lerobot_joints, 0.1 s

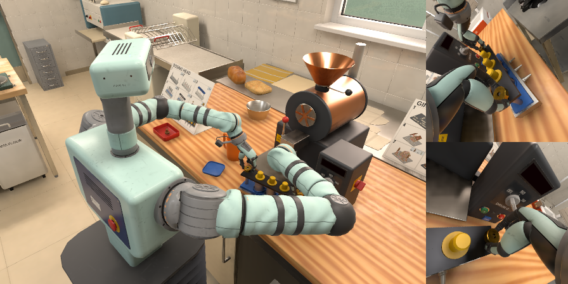R joints 66 59 -71 108 80 -110 140, 504 -252 125, 0 1 -100, 77 -64 -1, 14, tips 11 21 104, 12 57 105, 6 38 53. L joints 74 34 -72 86 104 -58 -1, 477 -30 124, 0 1 -100, -19 98 1, 13, tips 13 -23 104, 13 -59 105, 6 -38 53. Torso joints 346. Base. Camera -246 -559 870, 58 58 -57, 70 -71 -1
{"right_j1.pos": 66.0, "right_j2.pos": 59.2, "right_j3.pos": -70.9, "right_j4.pos": 108.2, "right_j5.pos": 79.7, "right_j6.pos": -109.6, "right_j7.pos": 140.3, "right_grip.pos": 17, "right_thumb_x.pos": 11.5, "right_thumb_y.pos": 21.1, "right_thumb_z.pos": 104.0, "right_index_x.pos": 12.3, "right_index_y.pos": 57.0, "right_index_z.pos": 104.8, "right_middle_x.pos": 5.8, "right_middle_y.pos": 37.6, "right_middle_z.pos": 53.0, "left_j1.pos": 74.2, "left_j2.pos": 33.9, "left_j3.pos": -72.0, "left_j4.pos": 86.2, "left_j5.pos": 103.9, "left_j6.pos": -58.3, "left_j7.pos": -1.1, "left_grip.pos": 16, "left_thumb_x.pos": 13.2, "left_thumb_y.pos": -22.5, "left_thumb_z.pos": 104.0, "left_index_x.pos": 13.0, "left_index_y.pos": -58.6, "left_index_z.pos": 105.1, "left_middle_x.pos": 5.5, "left_middle_y.pos": -37.8, "left_middle_z.pos": 52.6, "t1.pos": 345.6, "forward.pos": 0.0, "left.pos": 0.0, "turn_left.pos": 0.0}

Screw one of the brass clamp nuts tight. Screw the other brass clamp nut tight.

{"right_j1.pos": 68.1, "right_j2.pos": 56.7, "right_j3.pos": -72.4, "right_j4.pos": 105.9, "right_j5.pos": 85.2, "right_j6.pos": -116.6, "right_j7.pos": 150.4, "right_grip.pos": 0, "right_thumb_x.pos": 10.5, "right_thumb_y.pos": 21.1, "right_thumb_z.pos": 104.0, "right_index_x.pos": 12.3, "right_index_y.pos": 58.0, "right_index_z.pos": 104.8, "right_middle_x.pos": 5.8, "right_middle_y.pos": 37.6, "right_middle_z.pos": 52.9, "left_j1.pos": 73.4, "left_j2.pos": 32.3, "left_j3.pos": -69.9, "left_j4.pos": 82.3, "left_j5.pos": 111.8, "left_j6.pos": -62.1, "left_j7.pos": -13.5, "left_grip.pos": 0, "left_thumb_x.pos": 13.2, "left_thumb_y.pos": -21.5, "left_thumb_z.pos": 104.0, "left_index_x.pos": 12.0, "left_index_y.pos": -58.6, "left_index_z.pos": 105.1, "left_middle_x.pos": 5.5, "left_middle_y.pos": -37.6, "left_middle_z.pos": 53.9, "t1.pos": 345.6, "forward.pos": 0.0, "left.pos": 0.1, "turn_left.pos": 0.0}
